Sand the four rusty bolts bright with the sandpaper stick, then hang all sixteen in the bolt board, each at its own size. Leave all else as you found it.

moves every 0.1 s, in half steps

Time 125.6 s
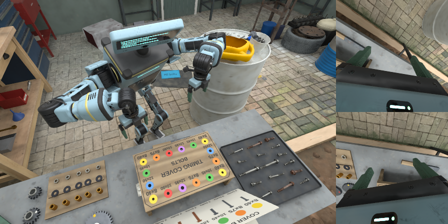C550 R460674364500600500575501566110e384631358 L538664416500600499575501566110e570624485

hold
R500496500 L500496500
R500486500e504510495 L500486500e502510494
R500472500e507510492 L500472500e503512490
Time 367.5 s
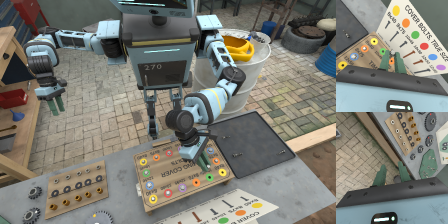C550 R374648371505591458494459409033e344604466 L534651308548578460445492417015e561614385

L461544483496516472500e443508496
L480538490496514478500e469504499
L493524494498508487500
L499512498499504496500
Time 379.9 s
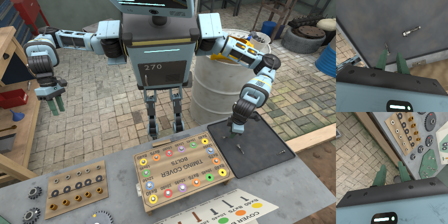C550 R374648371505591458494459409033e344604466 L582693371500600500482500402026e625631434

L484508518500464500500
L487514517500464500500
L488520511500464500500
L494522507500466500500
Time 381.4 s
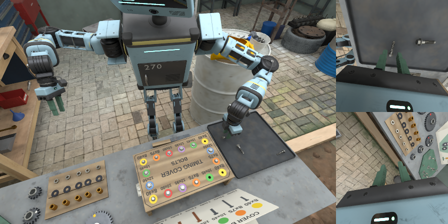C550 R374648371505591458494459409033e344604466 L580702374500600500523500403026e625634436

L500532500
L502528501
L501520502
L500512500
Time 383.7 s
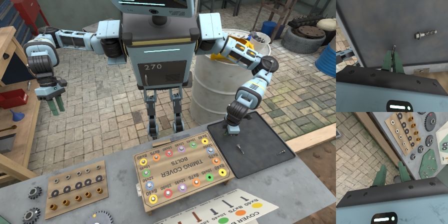C550 R374648371505591458494459409033e344604466 L580701374501600500496500400006e625634435

L499476498500536500500
L499476498500536500500
L497476495500536500500
L496478493498536499500e500486492
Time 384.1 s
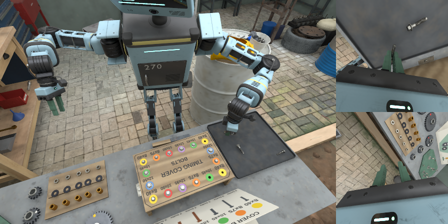C550 R374648371505591458494459409033e344604466 L579696374501600500472500404006e625632435

L492490491500536500500e499490489
L493502490500536500500
L494514492500536500500
L496522493498534499500
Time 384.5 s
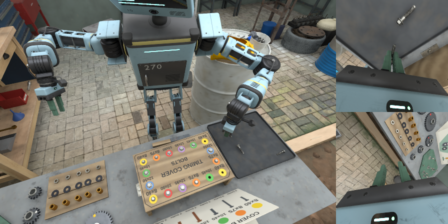C550 R374648370505591458494459409033e344604466 L578696372501600499444500417006e624631433

L497526497500534500500
L499524498500536500500
L499524498498536499500
L498526499498536499500
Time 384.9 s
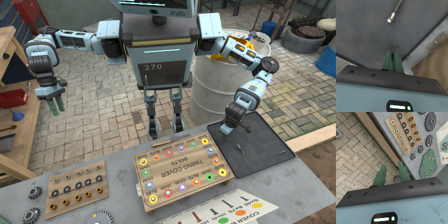C550 R374648371505591458494459409033e344604466 L577701371501600498426499432006e624633432

L500526500500536500500
L500524500500536500500
L498520499500534500500
L500518500501532498500
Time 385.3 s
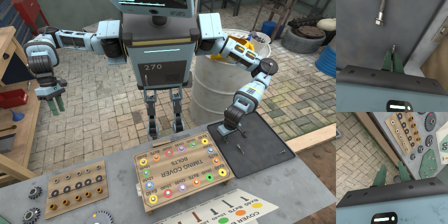C550 R374648371505591458494459409033e344604466 L577706371501600497411500454006e623635432

L500514500500524500500
L500508500500514500500
L500504500500508500500
hold
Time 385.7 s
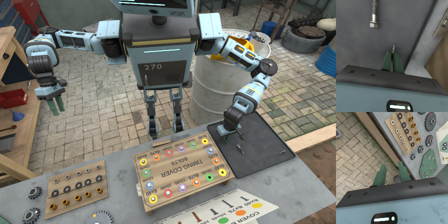C550 R374647371505591458494459409033e344604466 L577708371501600497406500467006e623635431

hold
L500502500500498500512
hold
hold
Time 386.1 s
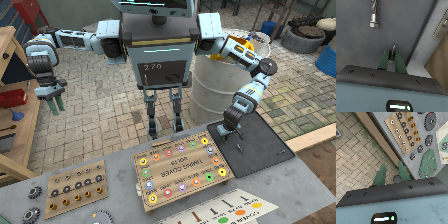C550 R374648371505591458494459409033e344604466 L577708371501600498406500466018e623635431

hold
hold
L500498500
L500496500501504498500
L502490499501510496500
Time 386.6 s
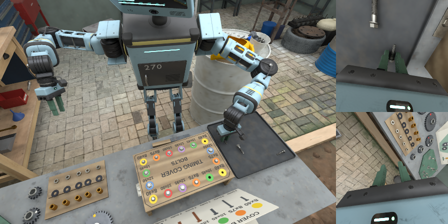C550 R374648371505591458494459409033e344604466 L577708371502600498405501469018e623635431

L502488499501518496500
L504486499502528492500
L506486500503538488518e498486487
L506486500503542488500
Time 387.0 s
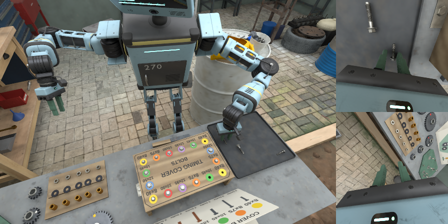C550 R374647371505591458494459409033e344604466 L578705371508600498401508491034e622633429

L509486498505542489500
L509486498505542489500
L509486498503542488500
L507486498503542488500
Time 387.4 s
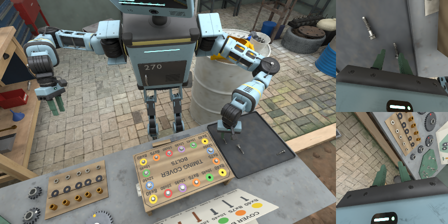C550 R374648371505591458494459409033e344604466 L580702371515599498403515519036e622631428

L509486498506542487500
L509486496506542487500
L509486496505542489500
L509488496503540488500
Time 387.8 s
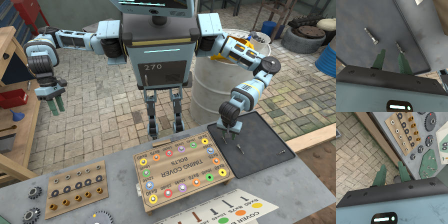C550 R374648370505591458494459409033e344604466 L582699370524597495418523553036e622629426

L511488497503540488500
L509486496505542489500
L509488496505542489500e503484497
L510490495503542488500
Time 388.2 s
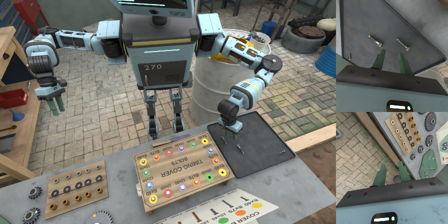C550 R374648370505591458494459409033e344604466 L584696369530595489441528576036e622627426

L510488495503542488500
L511486497505542489500
L512488495506542487500
L510490495503542488500
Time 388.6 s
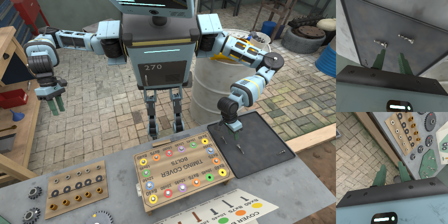C550 R374647371505591458494459409033e344605466 L586693368535592482471529591036e623625427

L510490495503540488500
L512490495503540488500
L510490493505542489500
L510492493505542489500
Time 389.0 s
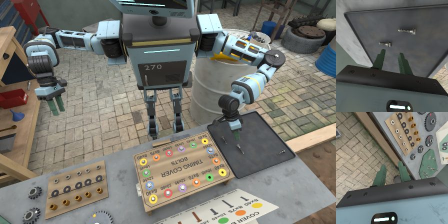C550 R374648371505591458494459409033e344605466 L589691367535590474503527596036e625623430

L512492493503542488500
L512496493503542488500e508486515
L512498493505542489500
L512500493505542489500
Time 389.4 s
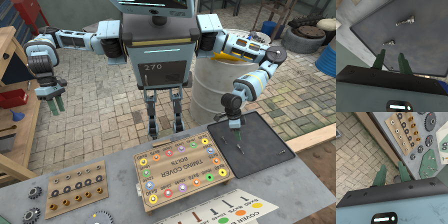C550 R374648371505591458494459409033e344604466 L591690365534588465536522591036e627620433

L510504493503542488500
L508508494503542488500
L506510493505542489500
L506512495506542487500
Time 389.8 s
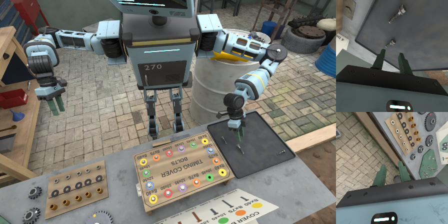C550 R374648371505591458494459409033e344604466 L593692364529586458564515575036e629619437

L504512495504542487500
L501514496503542488500
L501514496505542489500
L501512498505540489500
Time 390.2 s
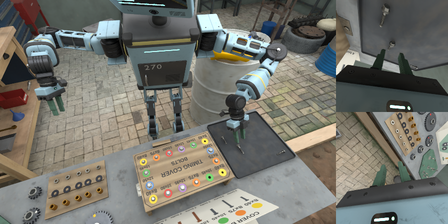C550 R374648371505591458494459409033e344604466 L594695363523585453585505552036e630619440

L499510498503538490500
L499508498502530492500e503492505
L501506498502520494500
L499502498501510498500
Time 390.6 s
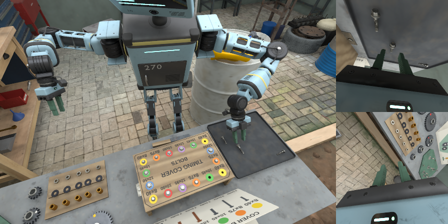C550 R374648371505591458494459409033e344604466 L593697362518585450594500534036e631618441

hold
hold
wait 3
Le500518508
Le500530515
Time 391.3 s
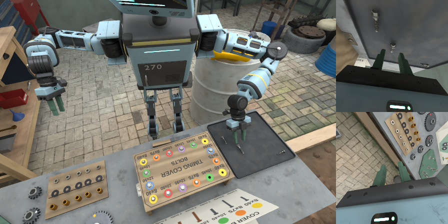C550 R374647371505591458494459409033e344604466 L593697362518585450594500533036e631620442

Le500528515
L500500500e499526512
Le499526512
Le499526512
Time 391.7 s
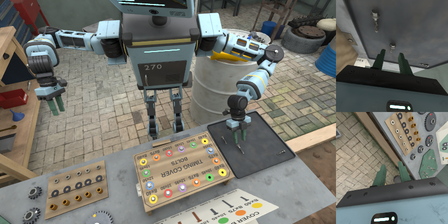C550 R374648371505591458494459409033e344604466 L593697362518585450594500534036e631625445

Le498528514
Le496528513
Le495526511
Le495528511
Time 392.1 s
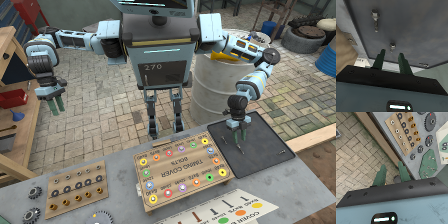C550 R374647371505591458494459409033e344604466 L593697362518585450594500534036e630631448

Le494530513
Le492530512
Le492532514
Le490534512
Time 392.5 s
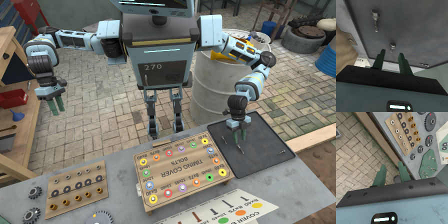C550 R374647371505591458494459409033e344604466 L593697362518585450594500534036e629638451

L498500499e488536511
Le486538513
Le483542514
Le481544515
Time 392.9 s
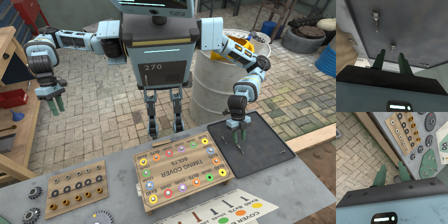C550 R374648371505591458494459409033e344604466 L593697362518585450594500533036e626646454

Le477546514
Le475548514
Le469552514
Le465554513
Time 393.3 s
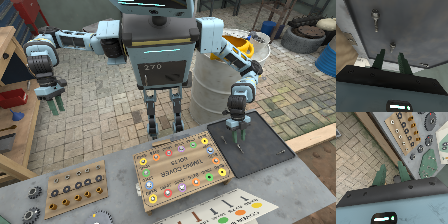C550 R374648371505591458494459409033e344604466 L593697362518585450594500533036e621657458

Le466548511
hold
hold
hold
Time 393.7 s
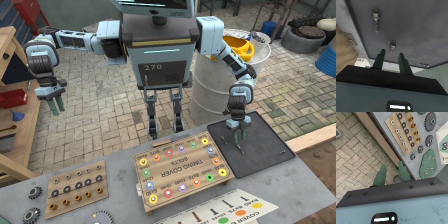C550 R374647371505591458494459409033e344604466 L593697362518585450594500533036e616663459

L501514496500496500500
L504528493500492500500
L505536491500490500500e478522496
L505536491500492500500e478522498
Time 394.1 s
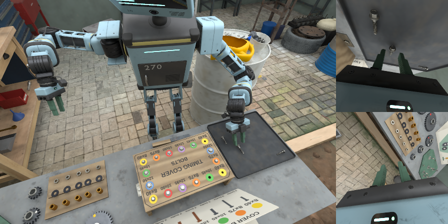C550 R374647371505591458494459409033e344604466 L594702361520585451592500538036e614665458

L502530492
L502522494
L501512496
L501506498
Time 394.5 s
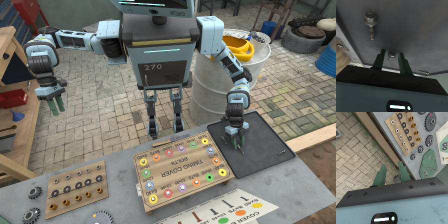C550 R374648371505591458494459409033e344604466 L595707360521585452592500540036e612667458

hold
L500500500500498500500
L500498500500498500464
hold
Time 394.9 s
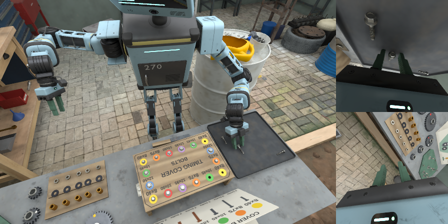C550 R374648371505591458494459409033e344604466 L595707360521585452592500540036e611668458

hold
hold
hold
hold
L504494495
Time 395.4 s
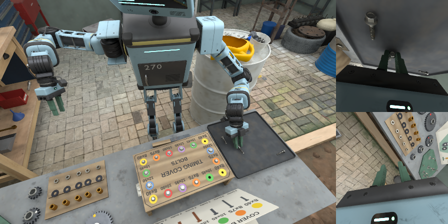C550 R374648371505591458494459409033e344604466 L595707360521585452592500540019e611668458

L503484488
L503472482503496505500
L503464476505490512500
L501458469509484519500
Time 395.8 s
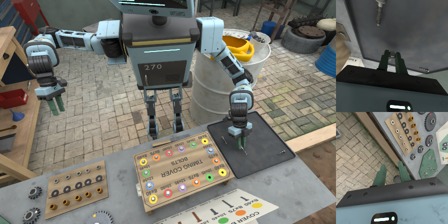C550 R374647371505591458494459409033e344604466 L595700355518587455589504545019e611667453

L495456467512478524500
L489456468511476526500
L487456467511476528500
L482458468513476529500e485484437
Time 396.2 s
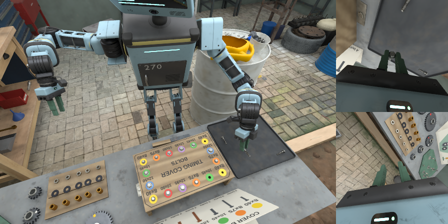C550 R374648371505591458494459409033e344604466 L593691348506593465578517561019e608666440

L478458467513476527500e489476438
L475458466511478526500e494468442
L473462465511478528500e489470445
L470462466511476528500e484474447
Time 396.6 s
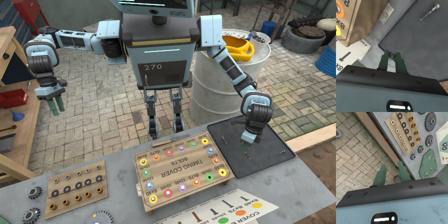C550 R374647371505591458494459409033e344604466 L587682341492596474561526575019e605660427

L464464467511476526500e485472450
L464466467511476526500e480474453
L462468466511476528500e480474455
L458468465511476528500e483472460
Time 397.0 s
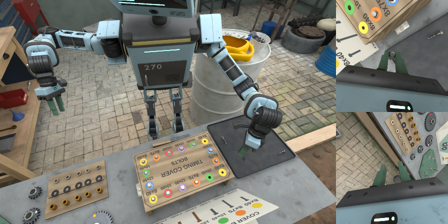C550 R374648371505591458494459409033e344604466 L579675333476595479541529587019e601654417

L456472466511476528500
L456472466511476528500
L453474468511478526500
L451474467511478526500
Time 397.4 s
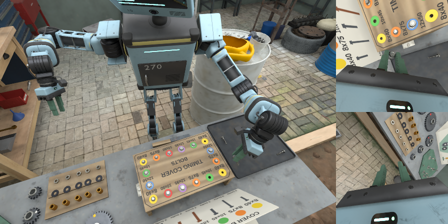C550 R374648371505591458494459409033e344604466 L569668326460590482519528594019e595650409

L449476467511476528500
L449480467511476528500
L449480468511476528500
L449484468513476527500
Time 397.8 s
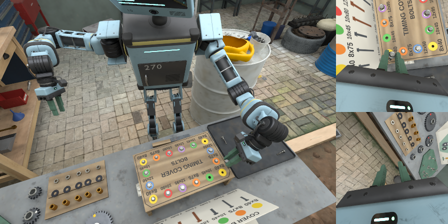C550 R374648371505591458494459409033e344604466 L558664319445581481496521598019e588648403

L447486468511476528500
L444492469511476528500e459506484
L446500470511476526500
L453508474511478526500
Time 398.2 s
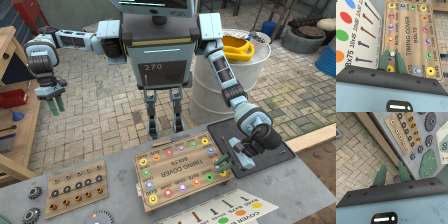C550 R374648371505591458494459409033e344604466 L546663312433570477476509597019e580648399

L464516481509480526500
L479516488507484519500
L492512493505488512500
hold
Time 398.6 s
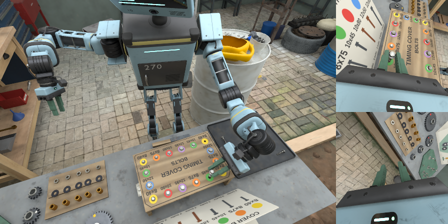C550 R374648371505591458494459409033e344604466 L542666310427563473465500594019e576651399

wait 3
L500500500
hold
hold
L502508501
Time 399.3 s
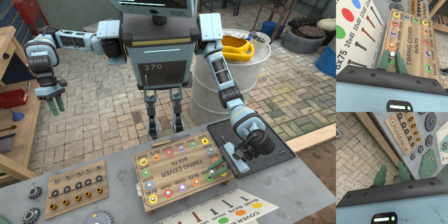C550 R374648371505591458494459409033e344604466 L542666310427563473465501594019e576652400

L504514501
L504518501
L500520500499500502500
L500532500
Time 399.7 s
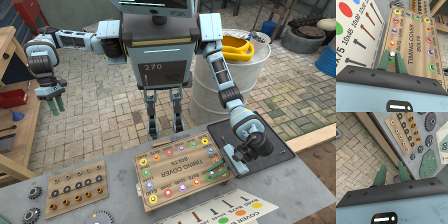C550 R374648371505591458494459409033e344604466 L543670310427562472465501594019e576653400

L500542500
L500538500
L498528499
L500514500
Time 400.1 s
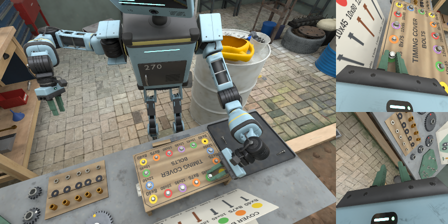C550 R374648371505591458494459409033e344604466 L543678310427562473465500594019e576655401

hold
hold
hold
L500500500500500500512
hold
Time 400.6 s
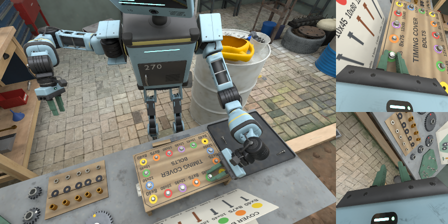C550 R374648371505591458494459409033e344604466 L543678310427562472465500594028e576655401

hold
hold
L500498500
L499492502
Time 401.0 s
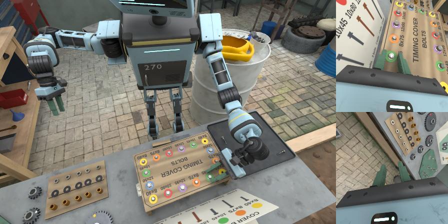C550 R374648371505591458494459409033e344604466 L543678310427562472465500594031e576655401

L501482502
L509472511499504496500
L515464519496508491500e512500503
L525466530494516486500
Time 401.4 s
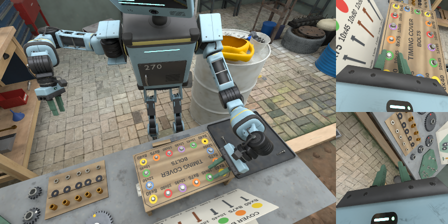C550 R374648371505591458494459409033e344604466 L545671313428565474469504595031e577654402

L530474540492522479500
L533480545488526476500
L534490547489526474500
L536496548489526474500
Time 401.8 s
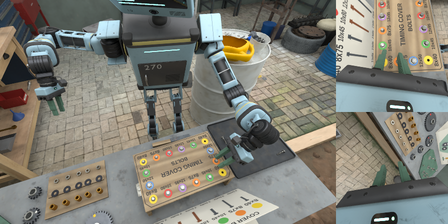C550 R374648371505591458494459409033e344604466 L551668322436575480486515598031e584655405

L536498548489526474500
L534502549488526476500e546500528
L534506549488526476500e559490534
L535510552489528474500e562486537
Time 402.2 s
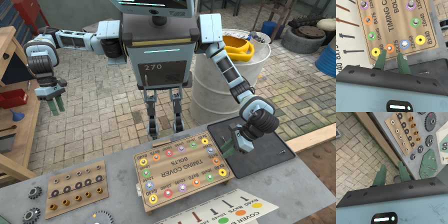C550 R374647371505591458494459409033e344604466 L560668334451585484512525596031e595654411

L533510551489528474500e550492535
L529514550488526476500
L530516548488526476500
L528518548489526474500
